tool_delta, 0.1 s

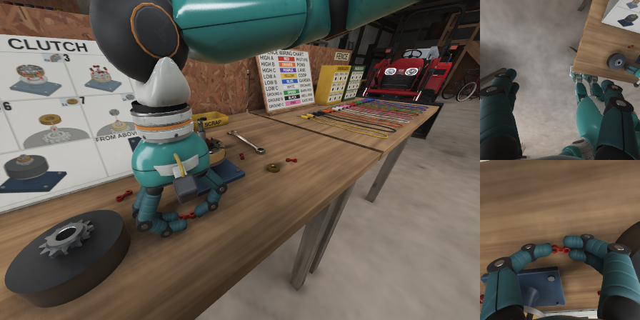R -82 211 175, 1 100 0, -85 1 -52, 19, tips 0 -20 129, 12 12 129, -12 20 131. L -489 -213 -111, 0 100 0, 70 0 72, 126, tips 0 75 145, 12 -74 147, -12 -74 147. Base. Head -46 30. Camera 213, 0 50 87, 100 0 0

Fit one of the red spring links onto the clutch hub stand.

R500500500500500500485t500505498i500499500m500493497 B500500500
